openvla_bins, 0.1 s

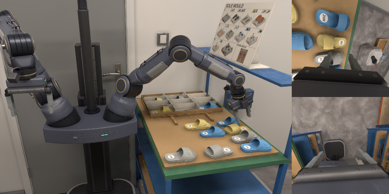R -388 48 807, 0 93 36, -98 7 -17, 110. L 495 102 1198, 33 85 41, 91 -40 10, 54. Base. Camera 642, 0 -93 -36

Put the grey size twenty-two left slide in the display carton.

128 128 128 128 128 128 255 132 134 119 128 128 128 126 128 128 128
